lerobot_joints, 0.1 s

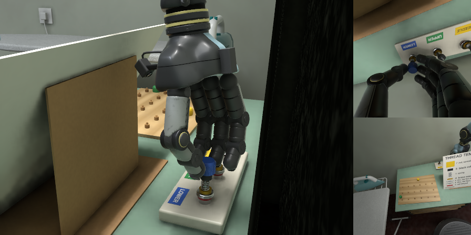R joints 17 43 12 101 -26 27 -51, 784 -121 856, 19 -9 -98, 44 90 0, 23, tips 0 -22 176, 30 18 177, 0 24 178, -30 18 177. Torso joints 496. Camera 843 -566 1077, -21 92 -34, 97 23 2
{"j1.pos": 17.0, "j2.pos": 43.5, "j3.pos": 11.9, "j4.pos": 100.8, "j5.pos": -25.7, "j6.pos": 27.1, "j7.pos": -50.8, "grip.pos": 15, "thumb_x.pos": 0.0, "thumb_y.pos": -22.1, "thumb_z.pos": 175.9, "index_x.pos": 30.3, "index_y.pos": 17.9, "index_z.pos": 177.3, "middle_x.pos": 0.0, "middle_y.pos": 23.8, "middle_z.pos": 178.1, "ring_x.pos": -30.3, "ring_y.pos": 17.9, "ring_z.pos": 177.3, "t1.pos": 495.9}

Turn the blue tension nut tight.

{"j1.pos": 9.1, "j2.pos": 43.8, "j3.pos": 3.6, "j4.pos": 98.7, "j5.pos": -20.9, "j6.pos": 30.2, "j7.pos": -32.6, "grip.pos": 5, "thumb_x.pos": 0.0, "thumb_y.pos": -16.7, "thumb_z.pos": 174.2, "index_x.pos": 30.3, "index_y.pos": 17.8, "index_z.pos": 177.4, "middle_x.pos": 0.0, "middle_y.pos": 18.7, "middle_z.pos": 177.0, "ring_x.pos": -30.3, "ring_y.pos": 17.9, "ring_z.pos": 177.4, "t1.pos": 495.9}
